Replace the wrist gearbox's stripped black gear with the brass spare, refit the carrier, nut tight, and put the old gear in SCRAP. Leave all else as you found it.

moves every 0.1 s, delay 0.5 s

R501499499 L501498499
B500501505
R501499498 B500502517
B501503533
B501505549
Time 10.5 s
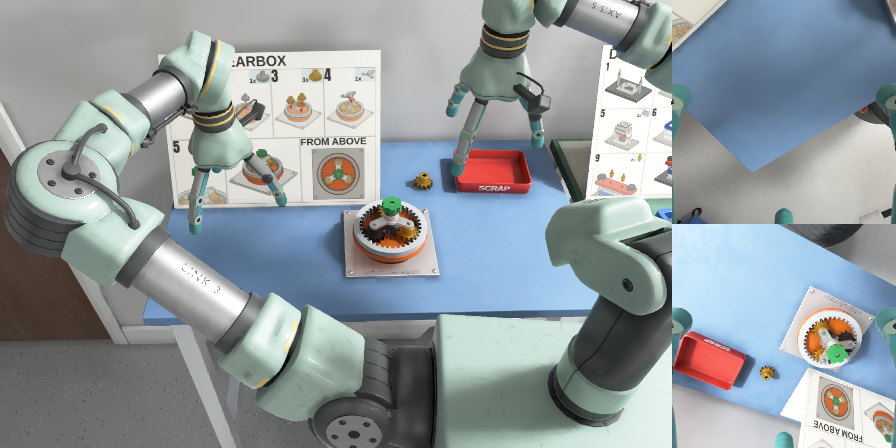C547 R550632416500600500400500507142t500418647i571541647m429541647e610593385 L451657410500600500600500493142t500582647i571459647m429459647e429593343

B501507561
L500499498 B501508568
B501508571
B501507569
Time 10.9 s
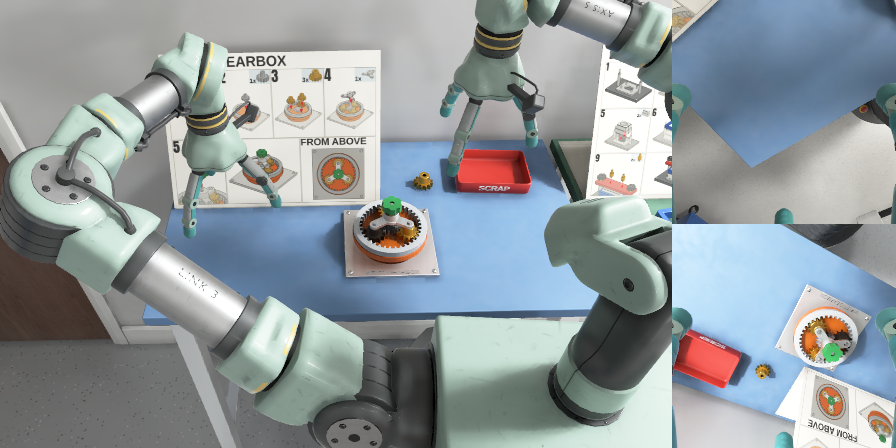C547 R544632416500600500400500503142t500418647i571541647m429541647e605593388 L446656406500600500600500497142t500582647i571459647m429459647e426593337

B501506562
B501505551
B501504537
B500502520
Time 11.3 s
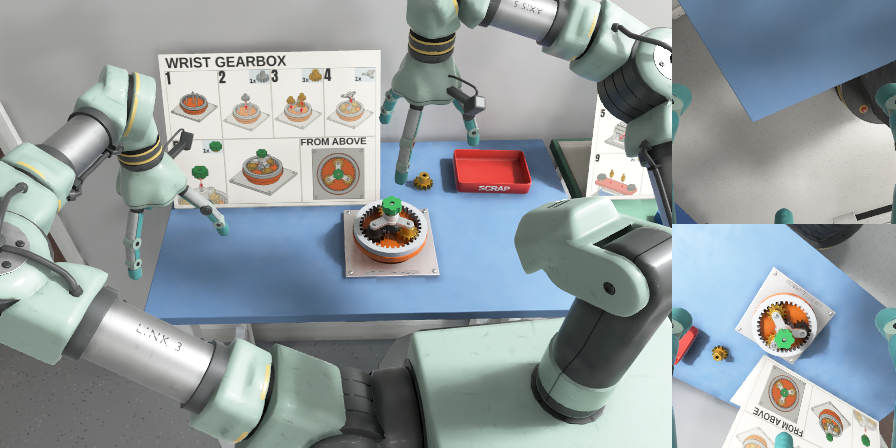C547 R519632412500600500401500484142t500418647i571541647m429541647e585593397 L424657384500600500599500516142t500582647i571459647m429459647e419593313

hold
hold
hold
hold
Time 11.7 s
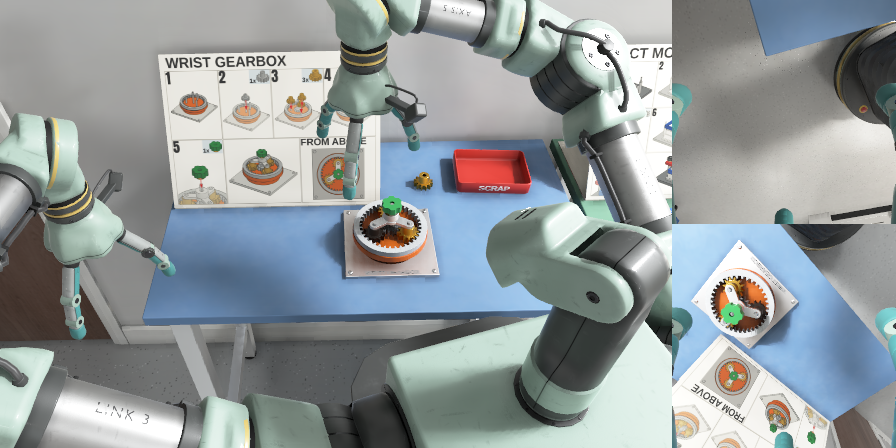C547 R501632406500600500405500469142t500418647i571541647m429541647e569593401 L412656363500600500595500531142t500582647i571459647m429459647e417593293

hold
hold
hold
hold
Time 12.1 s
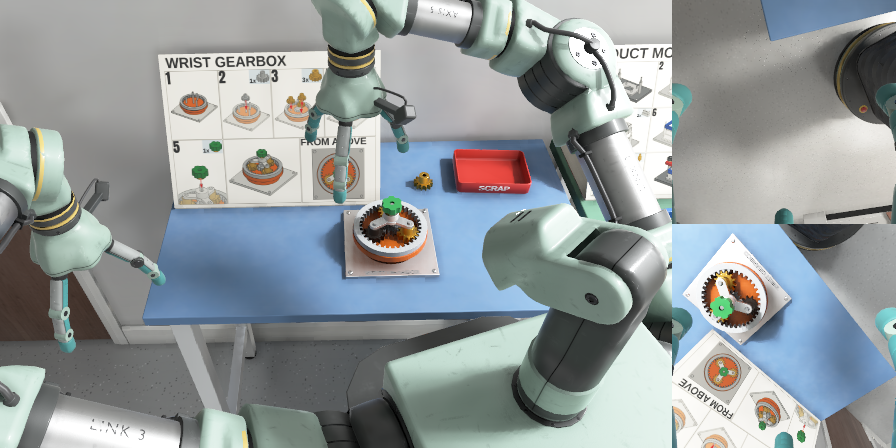C547 R500632405500600500405500468142t500418647i571541647m429541647e567593401 L411656362500600500595500532142t500582647i571459647m429459647e417593291

R505502502500502500500t500505500i496498500m504498500
R508506506500504500500t500512500i490494500m510494500
R515513513500507500500i490494500m510494500
R522520520500509500500t500510499i491495499m509495499
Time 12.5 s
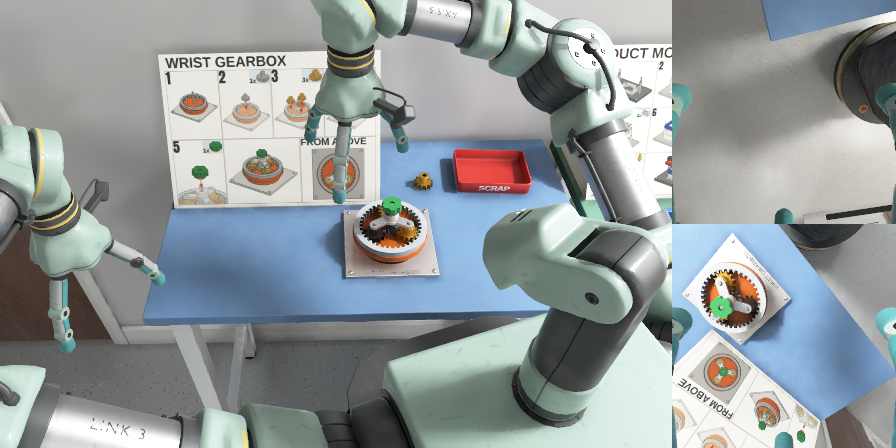C547 R500632405500600500405500468142t500418647i571541647m429541647e567593401 L411657362500600500595500532142t500582647i571459647m429459647e417593291

R531529529500510500500t500506500i491495500m509495500
R536538534500510500500t500505500i490495500m510495500
R537546535500511501500t500505500i490494500m510494500
R535550532500511500500t500506500i490494500m510494500
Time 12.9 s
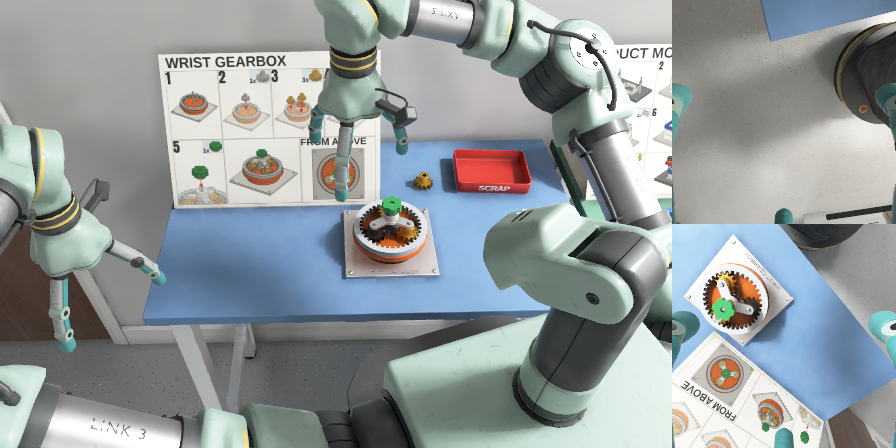C547 R501633407500600500404500471127t500428647i562536647m438536647e569594403 L411656362500600500595500532142t500582647i571459647m429459647e417593291

R527549524500511500500t500507500i490494500m510494500
R519544516500511500500t500508500i490494500m510494500
R511535509500509500500t500509500i490494500m510494500
R506524504500507500500t500509500i490494500m510494500
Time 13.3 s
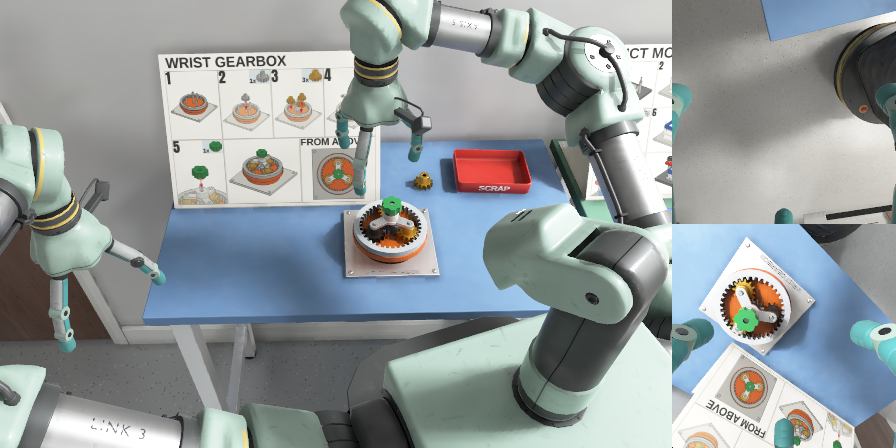C547 R511644416500600500402500482106t500436647i551530647m449530647e580602410 L411656362500600500595500532142t500582647i571459647m429459647e417593291

R503514501t500509500i490494500m510494500
Rt500509500i489494500m511494500
R502501499500501500500t500512500i495497500m505497500
Rt500512500i495497500m505497500
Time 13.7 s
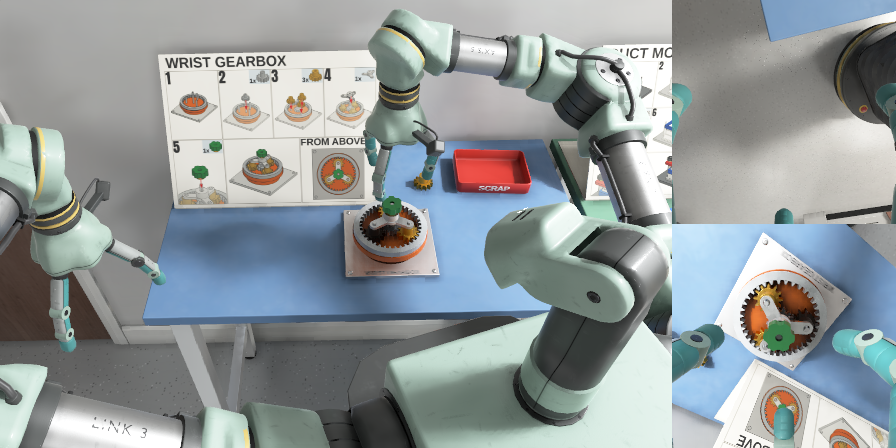C547 R518659423500600500400500493082t500445647i540523647m460523647e587613416 L411657362500600500595500532142t500582647i571459647m429459647e417593291

Rt500512500i497498500m503498500
Rt500503499i494496498m506496498
Rt500513496i481489492m519489492
Rt500503499i497498499m503498499
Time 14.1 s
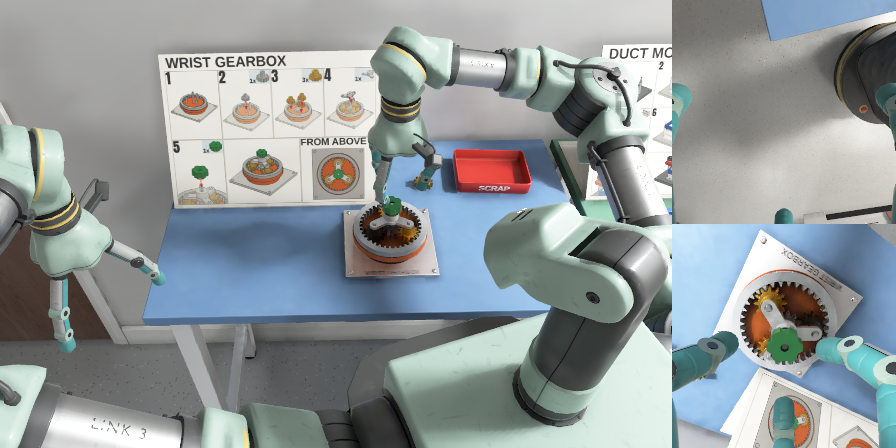C547 R519663423500600500400500497058t500456647i529517647m471517647e588615417 L411657362500600500595500532142t500582647i571459647m429459647e417593291

Rt500512497i488494496m512494496
R502498499t500498502i510506504m490506504
hold
hold
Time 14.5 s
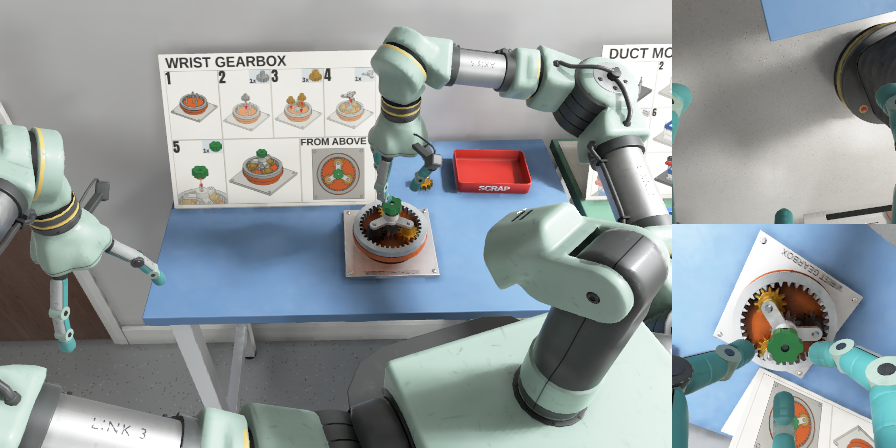C547 R519662423500600500400500497040t500467646i522512645m478512645e588615417 L411657362500600500595500532142t500582647i571459647m429459647e417593291

hold
R502499499
hold
hold
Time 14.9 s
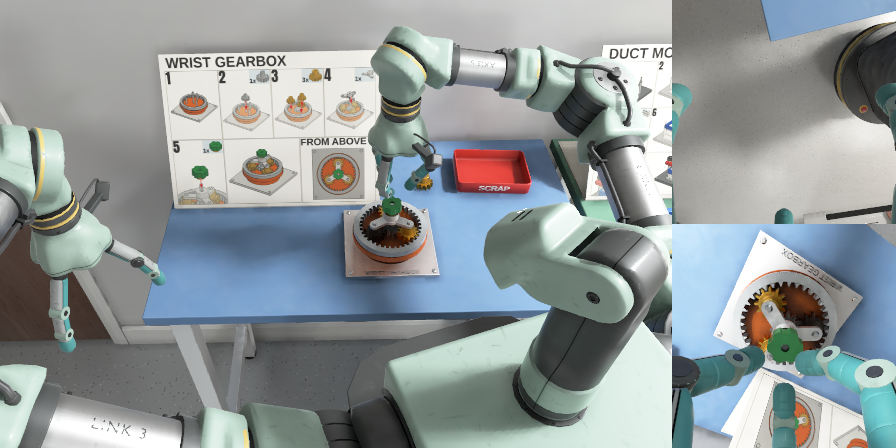C547 R519662423500600500400500497035t500472646i521512645m479512645e588615417 L411657362500600500595500532142t500582647i571459647m429459647e417593291

R502502499
R501506499
R501514499501501501500
R501521499
R501524499
R501524499t500504500i497498500m503498500
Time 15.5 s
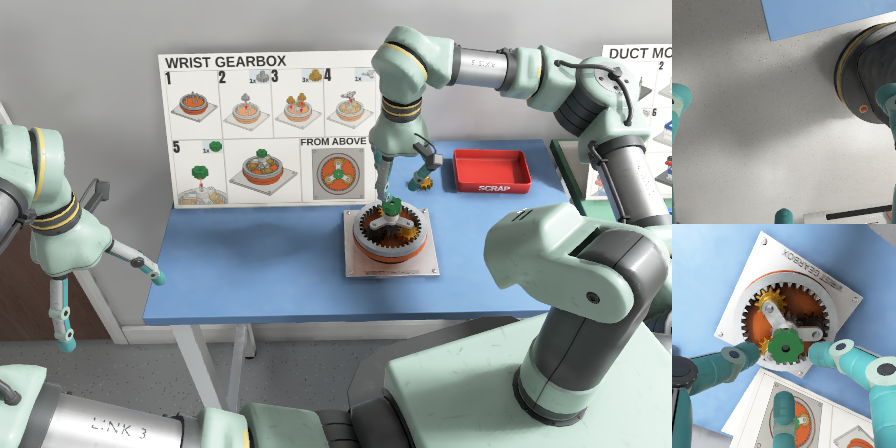C547 R519662423500600500400500497043t500470646i526515647m474515647e588615417 L411657362500600500595500532142t500582647i571459647m429459647e417593291

R500519499500500500500i496498500m504497500
R500513499t500505500i496497500
R501507499t500505500i496497500m504498500
Rt500504500i496498500m504498500
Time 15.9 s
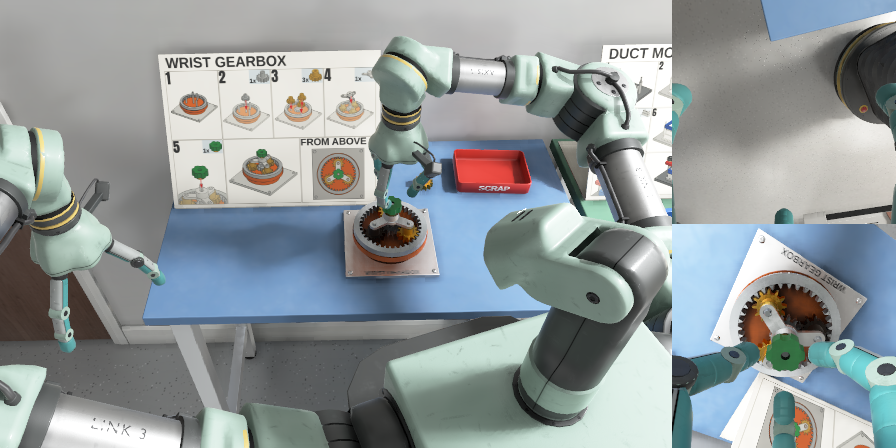C547 R519668423500600500400500498043t500470646i526515647m474515647e589619418 L411657362500600500595500532142t500582647i571459647m429459647e417593291

Rt500504500i496498500m504498500
Rt500504500i496498500m504498500
Rt500505500i499500500m500500499
Rt500504498i493496497m507496497
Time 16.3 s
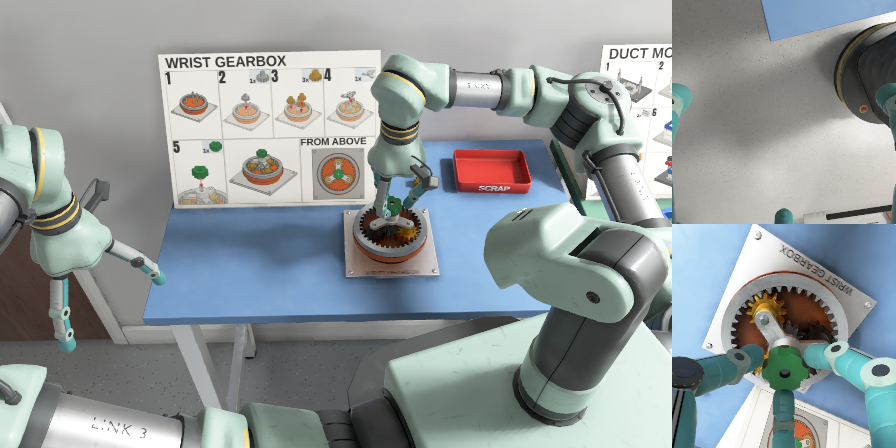C547 R519673423500600500400500498034t500476646i522512647m478512647e589623419 L411657362500600500595500532142t500582647i571459647m429459647e417593291

Rt500514493i481489489m520488489
Rt500521488i472483481m529483481
R501499499500498500500t500517491i477486486m524486486
R501498499500488500500
R501498499500474500500i478488487m523487487
R501498499500457500500
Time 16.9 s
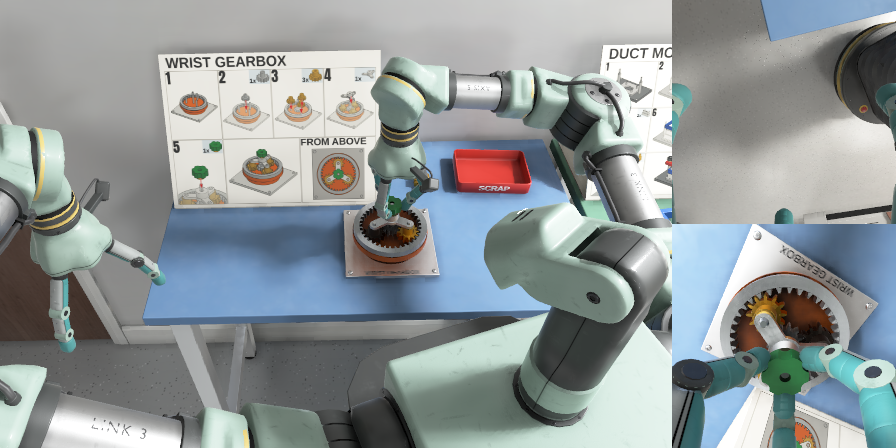C547 R519674423500600500400500498026t500480646i518511646m481511646e589623419 L411657362500600500595500532142t500582647i571459647m429459647e417593291

R501498499500442500500
R501498499500433500500
R501498499500428500500
R501498499500427500500
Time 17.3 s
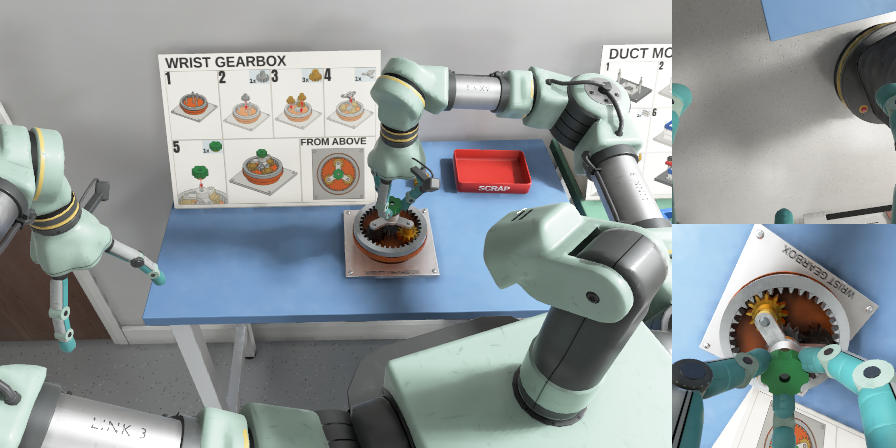C547 R519674423500600500401500488025t500481646i518510646m482510646e589623419 L411657362500600500595500532142t500582647i571459647m429459647e417593291

R501498499500426500500t500519490i475486484m526486484
R501498499500426500500t500522488i472484481m529485481
R502498498501426500500t500524486i470482478m532483478
R502498498501426500500
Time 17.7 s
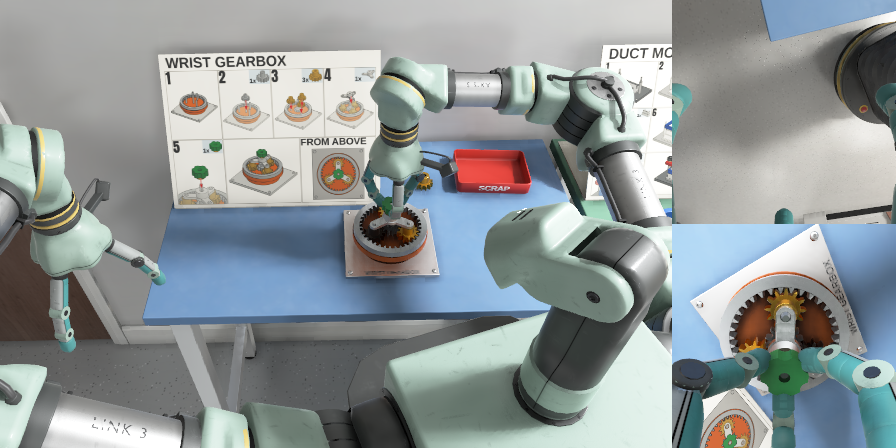C547 R519674423500600500428500430025t500480646i517510646m481510646e589619418 L411657362500600500595500532142t500582647i571459647m429459647e417593291

R502498498500426500500
R502498498500426500500
R502498498500426500500
R502498498500426500500
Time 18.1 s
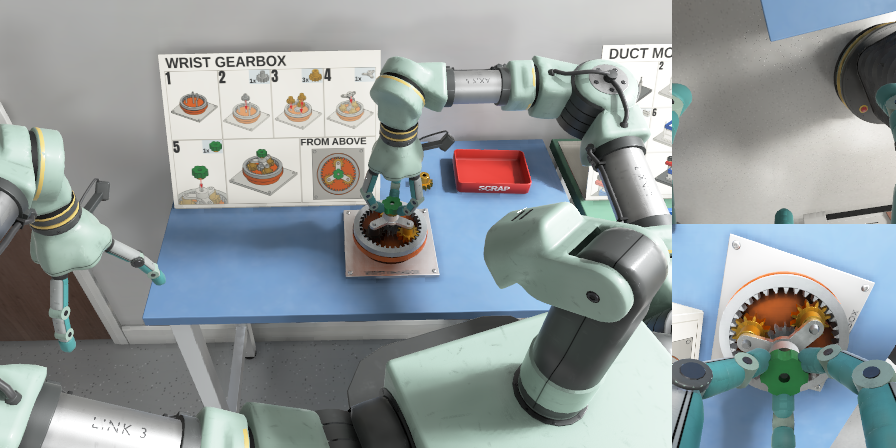C547 R519674423500600500500500400024t500480646i517510646m482510646e589616417 L411657362500600500595500532142t500582647i571459647m429459647e417593291

R502498498500426500500
R502498499500426500500
R502498499500426500500
R502498499500426500500
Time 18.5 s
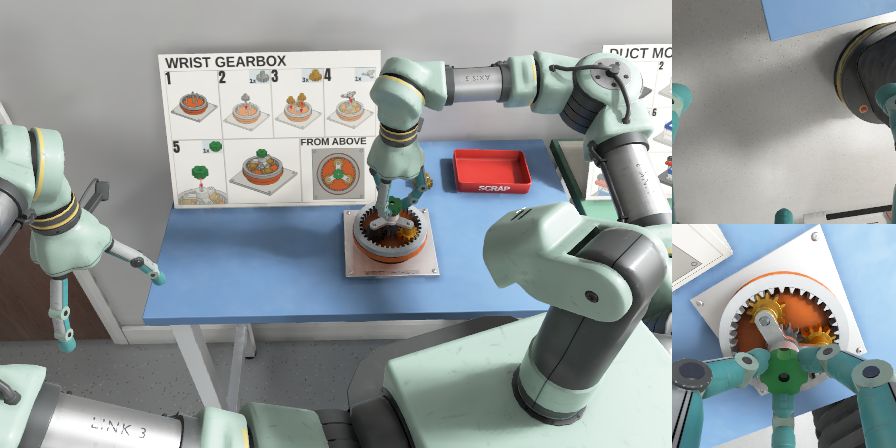C547 R518674423500600500571500430024t500480646i518509646m482510646e589613416 L411657362500600500595500532142t500582647i571459647m429459647e417593291

R503498499500426500500
R503498499500426500500
R503498499501426500500
R503498499500426500500
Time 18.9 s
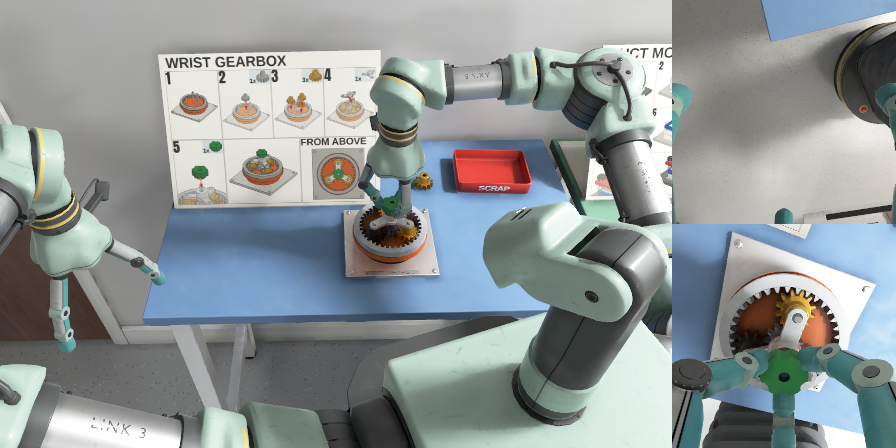C547 R518674423500600500600500502024t500480646i518509646m482510646e589610415 L411657362500600500595500532142t500582647i571459647m429459647e417593291

R502498499500426500500
R502498499500426500500
R502498499500426500500i469484478m530483479
R502498499500426500500
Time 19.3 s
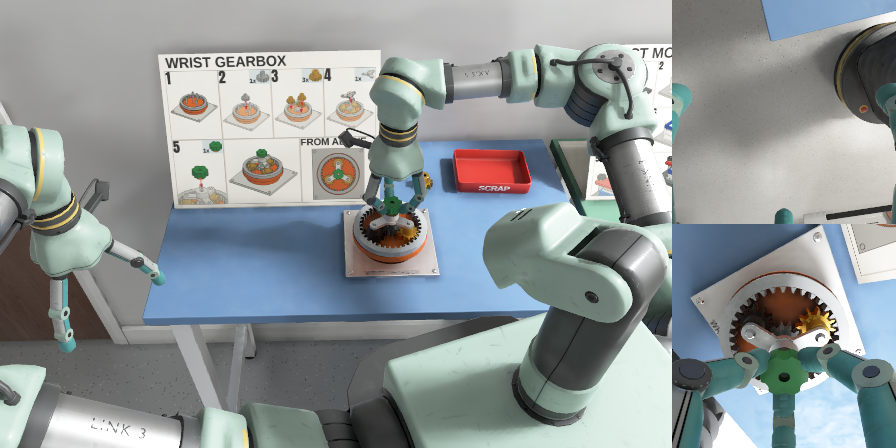C547 R518674423500600500569500573024t500480646i518509646m482510646e589609415 L411657362500600500595500532142t500582647i571459647m429459647e417593291

R502498499500429500500t500519490i476487485m524487485
R502498500500449500500t500506497i491495496m509495496
R502498500500472500500t500499500i501500500m500501500
R502498500500496500500t500498500i502500500m499501500
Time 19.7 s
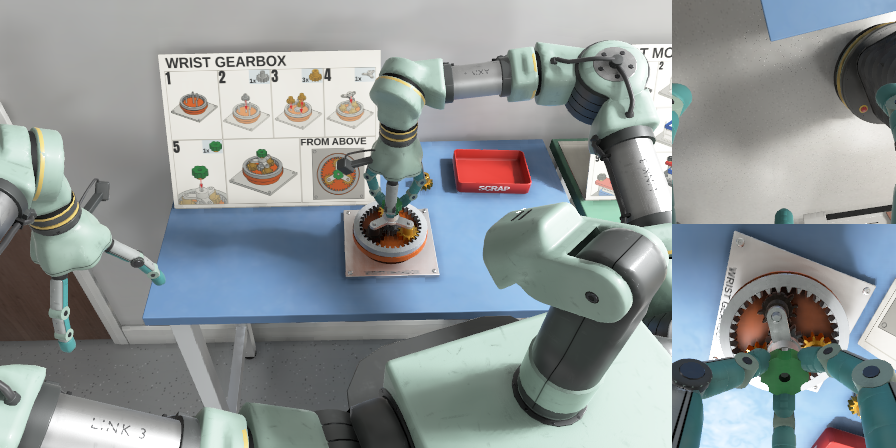C547 R518674423500600500496500600024t500481645i518510646m482510646e588607414 L411657362500600500595500532142t500582647i571459647m429459647e417593291

R501498500500513500500t500497500i503501500m498502500
R501498500500534500500t500496500i503501500m497502500
R501499499500553500500t500494500i504503500m495502500
R501499499500567500500m496502500
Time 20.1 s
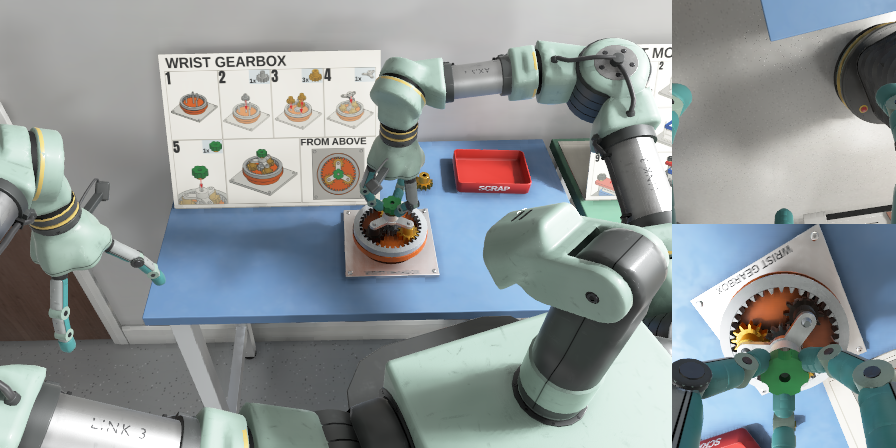C547 R518674423500600500439500579026t500479646i519511646m481511646e588606414 L411656362500600500595500532142t500582647i571459647m429459647e417593291

R501499499500573500500e498510504
R501499499500576500500
R501499499500577500500
R501499500500577500500t500500501
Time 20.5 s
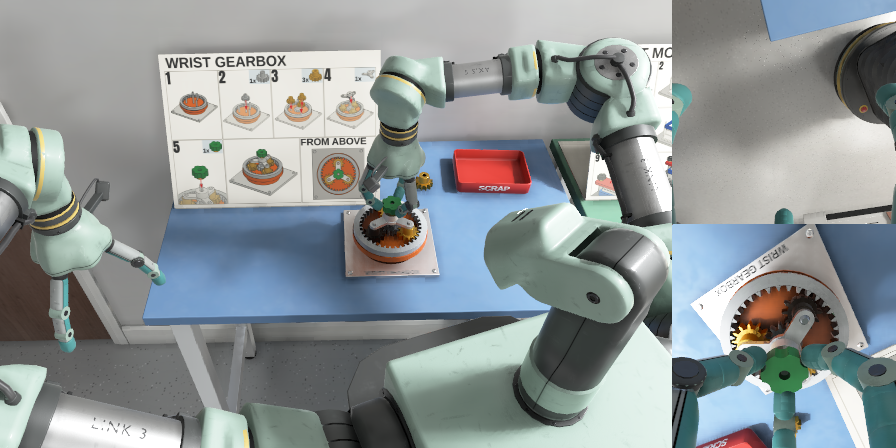C547 R519673423500600500462500593035t500475646i522512646m478513646e588606414 L411656362500600500595500532142t500582647i571459647m429459647e417593291

R502499499500577500500
R502499499500577500500
R502498499501577500500
R501498500501577500500
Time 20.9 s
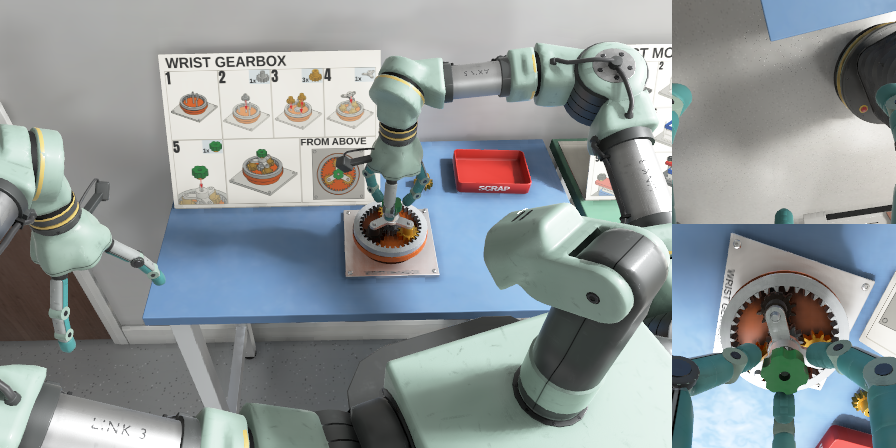C547 R518673423500600500540500592040t500472646i525514647m476514646e588609415 L411657362500600500595500532142t500582647i571459647m429459647e417593291

R501499499500577500500
R501499500500577500500
R501499499500577500500
R502499499500577500500
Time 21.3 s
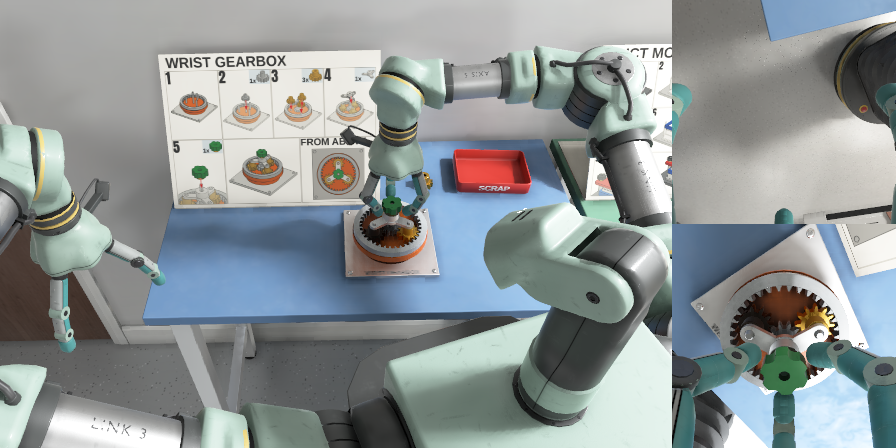C547 R518673423500600500595500533040t500472647i525514647m476514646e589610415 L411657362500600500595500532142t500582647i571459647m429459647e417593291

R502499499500576500500
R502499499500576500500
R501499499500577500500
R501499499500577500500
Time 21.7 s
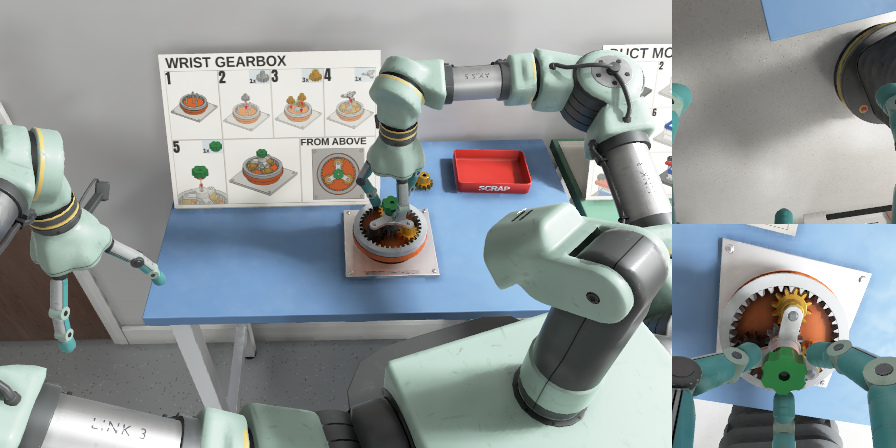C547 R518673423500600500588500453040t500472647i525514647m476514646e589612416 L411657362500600500595500532142t500582647i571459647m429459647e417593291

R501499499500577500500
R501499499500577500500
R501499499500577500500
R501498500500577500500
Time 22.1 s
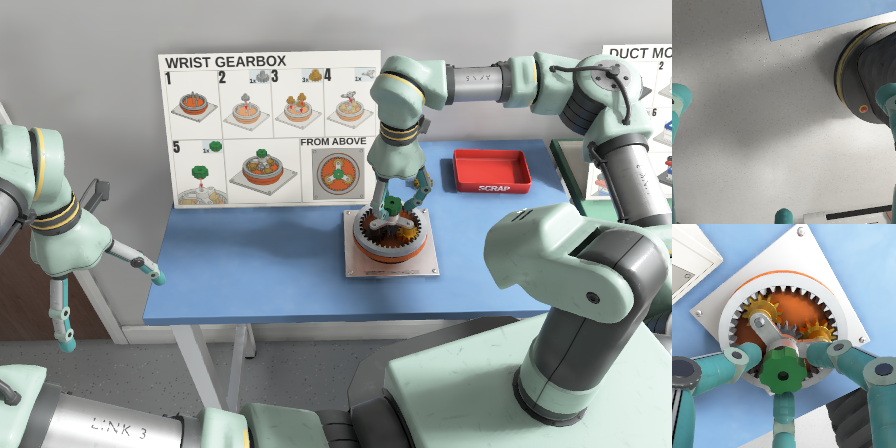C547 R518673423500600500525500403040t500472647i525514647m476514646e589615417 L411657362500600500595500532142t500582647i571459647m429459647e417593291

R501499499500575499500t500505500i496498500m503498500
R501499499500564500500t500506500m504498500
R501499499500550500500i496498500
R502499499500531500500t500506500i496498500m504498500
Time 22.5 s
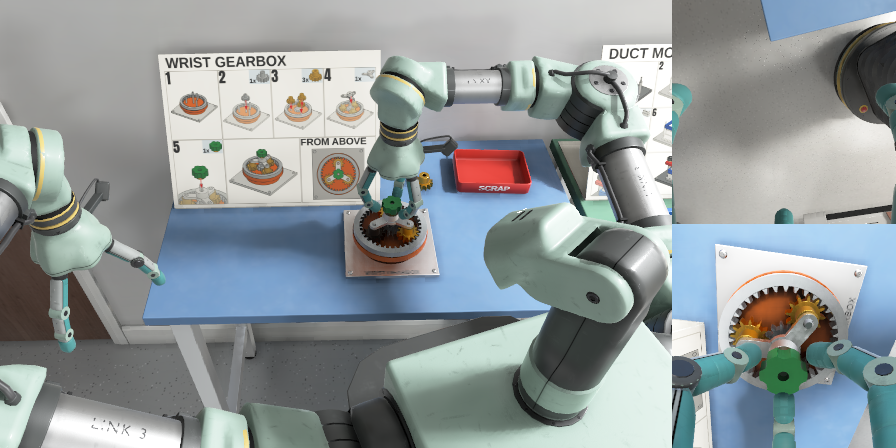C547 R518673423500600500446500416040t500472647i525514647m476514646e589618418 L411657362500600500595500532142t500582647i571459647m429459647e417593291

Rt500501499i496498500m504498500
Ri496498500m504498500
Rt500502499i499500500m500499500
Rt500512496i487493494m512493494
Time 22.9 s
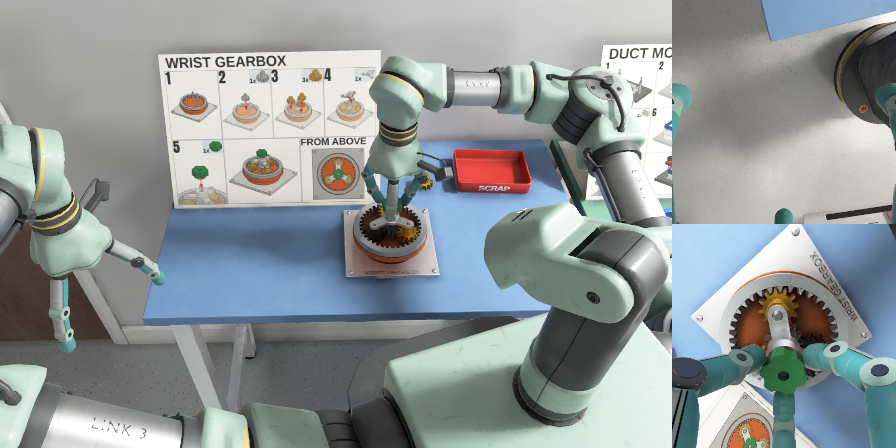C547 R518673423500600500404500473032t500477647i521512647m479512646e589620418 L411657362500600500595500532142t500582647i571459647m429459647e417593291

Rt500522490i476486485m524486485
R501499500500498500500t500527486i470483478m531482479
R501498500500488500500t500524487i472484480m528484481
R501498499500475500500t500522489i474485483m526485483
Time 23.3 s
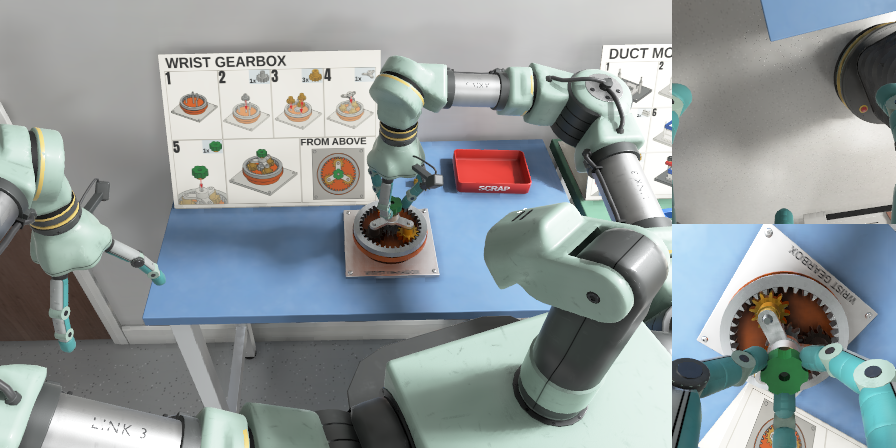C547 R518673423500600500401500487029t500478646i519511647m481512647e589621419 L411657362500600500595500532142t500582647i571459647m429459647e417593291

R501498499500457501500t500521489i475485484m524485484
R501498499500443501500t500520490i476486485m524486485
R501498499500434501500
R501498499500430500500i477486485m523487486
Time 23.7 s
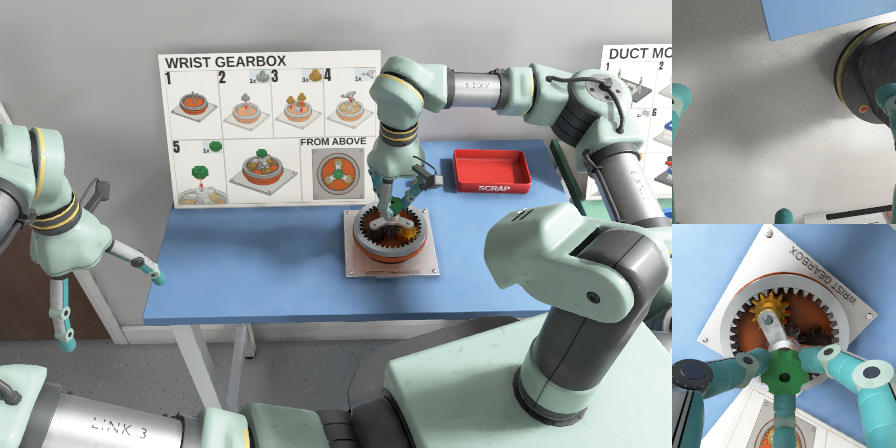C547 R519674423501600500401500484024t500481646i517510646m482511646e589621419 L411656362500600500595500532142t500582647i571459647m429459647e417593291

R501498499500428500500
R501498499500428500500
R501498499500428500500
R501498499500428500500t500519490i477487486
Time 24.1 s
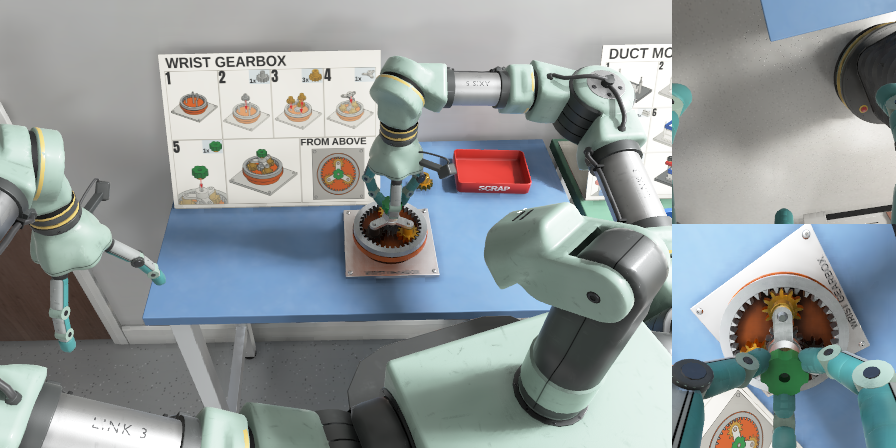C547 R519674423500600500422500437024t500481646i517510646m482511646e589619418 L411656362500600500595500532142t500582647i571459647m429459647e417593291

R501498498500427500500
R501498498500427500500
R501498498499427500500
R501498498499427500500
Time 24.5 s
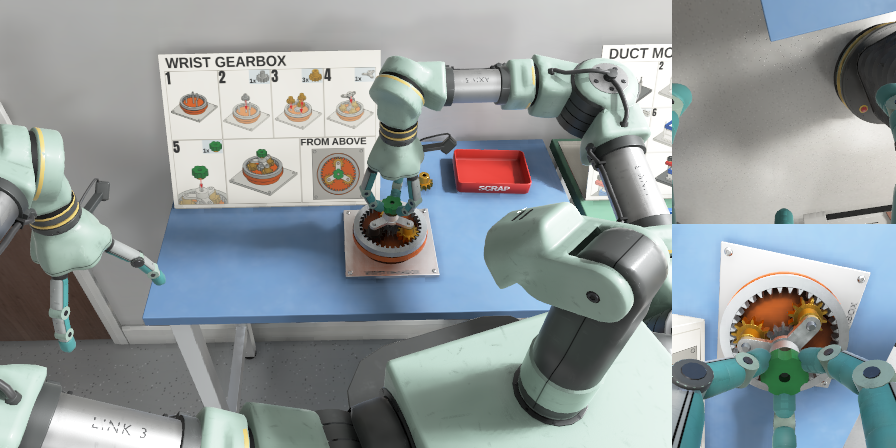C547 R518673423500600500488500401025t500481646i517510646m482511646e589615417 L411657362500600500595500532142t500582647i571459647m429459647e417593291

R502498499499427500500
R502498498500428501500
R502498499500428501500
R502498499500428500500i478487486m523488486
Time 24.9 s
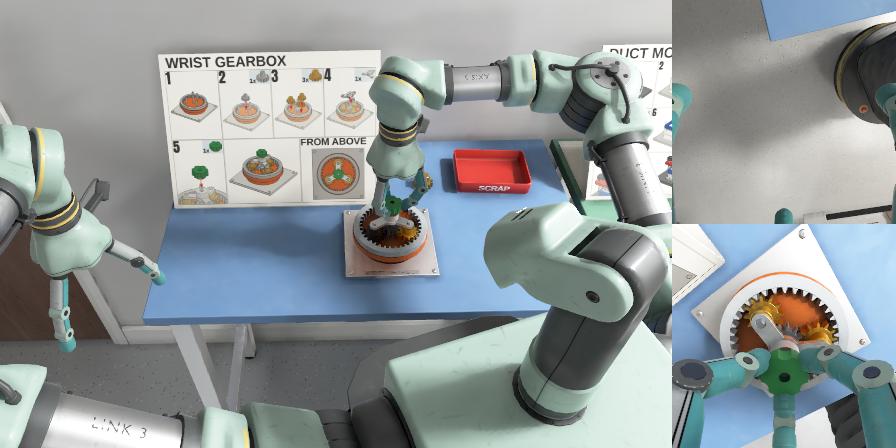C547 R518673423500600500562500421025t500480646i517510646m482511646e589612416 L411657362500600500595500532142t500582647i571459647m429459647e417593291

R502498499500427500500
R502498499500427500500
R502498499500427500500
R502498499500428500500
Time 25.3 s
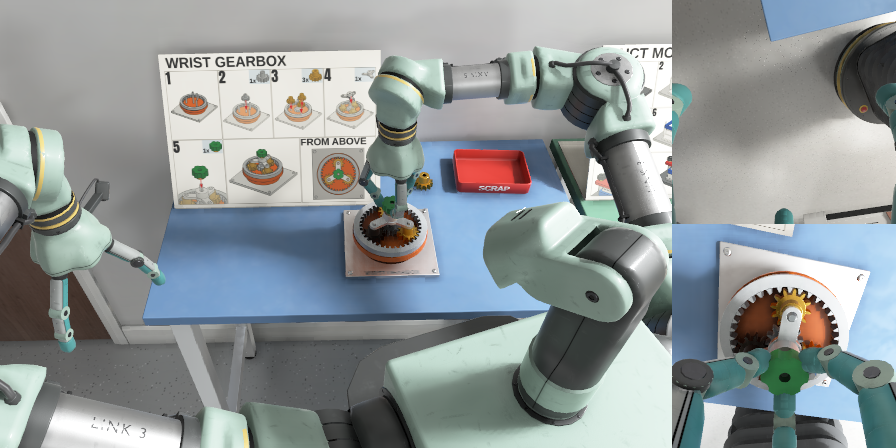C547 R518673423500600500599500487025t500481646i517511646m482511646e589610415 L411657362500600500595500532142t500582647i571459647m429459647e417593291

R502498499500428500500
R502498500500428500500
R502498500500427500500
R502498500500427500500
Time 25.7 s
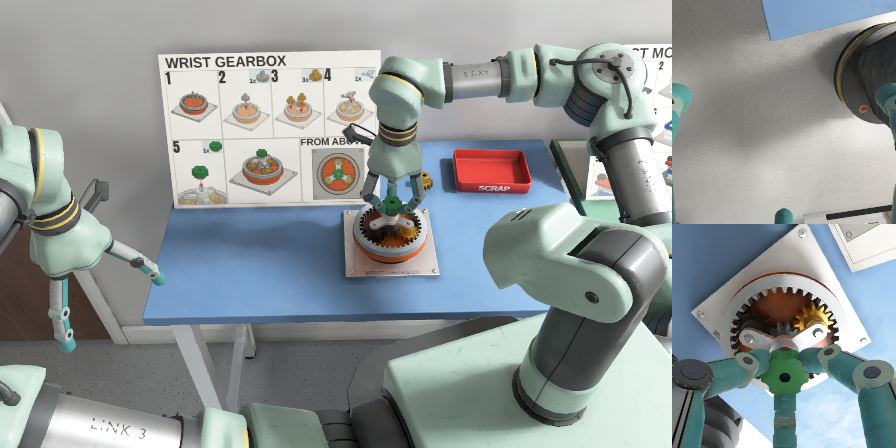C547 R518673423500600500579500561025t500481646i518510646m482511646e588608414 L411657362500600500595500532142t500582647i571459647m429459647e417593291

R502498500500427500500
R502498500500431500500t500515493i482490491m518491491
R501498500500450500500t500505498i494497498m506497498
R501498500500473500500t500499500i501500500m499500500
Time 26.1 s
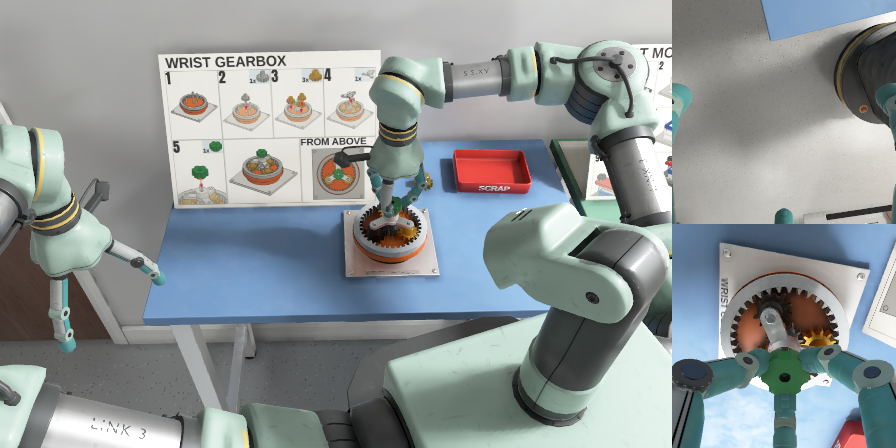C547 R518673423500600500514500599025t500481646i518510646m482511646e588607414 L411657362500600500595500532142t500582647i571459647m429459647e417593291

R501498500500496501500t500498500i502501500m498501500
R502498500500513501500t500497500i502501500m498502500
R502499500500534501500t500497500i503502500m497502500
R502499499500553500500t500494500i504503500m496502500
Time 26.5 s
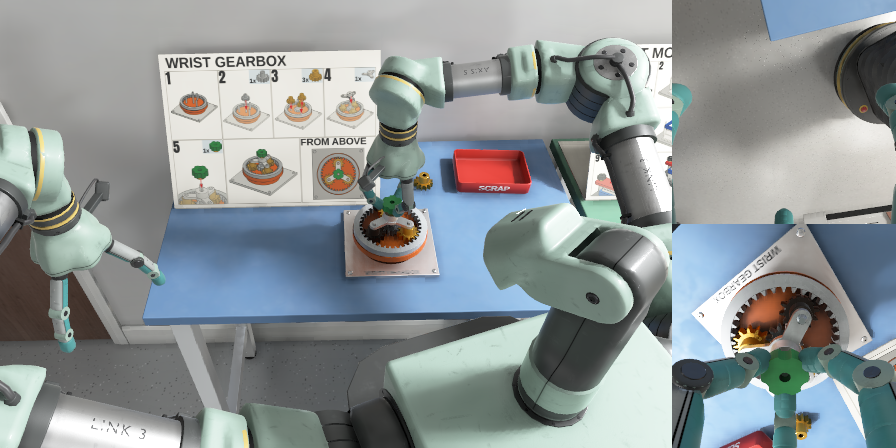C547 R518673423500600500444500583025t500480646i518511646m482512646e588606413 L411656362500600500595500532142t500582647i571459647m429459647e417593291

R501499499500567500500e498508503
R501499499500574500500
R501499499500576500500m498500500
R502499499500577500500i501500500
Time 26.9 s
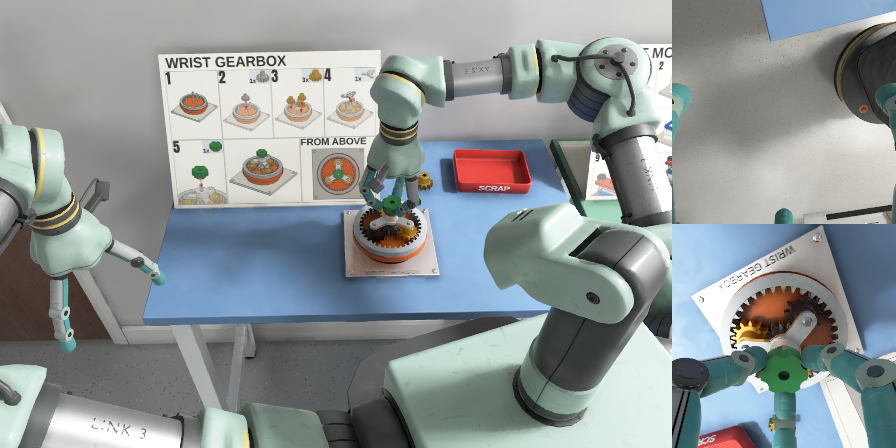C547 R518673423500600500448500586032t500476647i521512647m479513646e589606413 L411657362500600500595500532142t500582647i571459647m429459647e417593291

R502499499500577500500
R502499499500577500500
R501499499500577500500
R501499499500577500500
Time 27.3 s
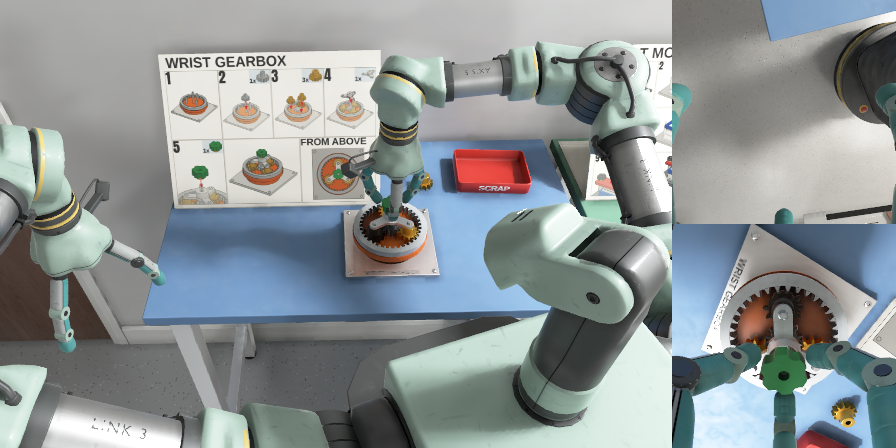C547 R518673423500600500520500598040t500472647i524514647m476514646e589608414 L411657362500600500595500532142t500582647i571459647m429459647e417593291

R501498500500577500500
R501498500500577500500
R502498499500577500500
R502499499500577500500
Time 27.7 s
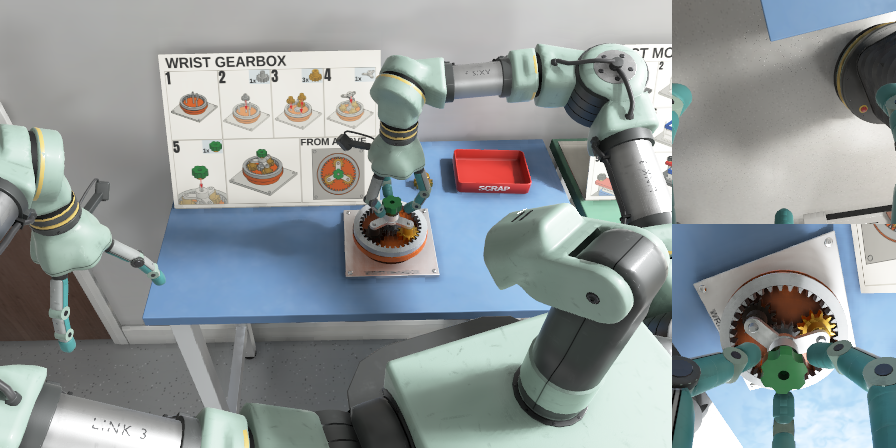C547 R519673423500600500586500552041t500471647i525514647m475514646e589609415 L411657362500600500595500532142t500582647i571459647m429459647e417593291

R502499499500577500500
R501499499500577500500
R501499499500577500500
R501499499500577500500
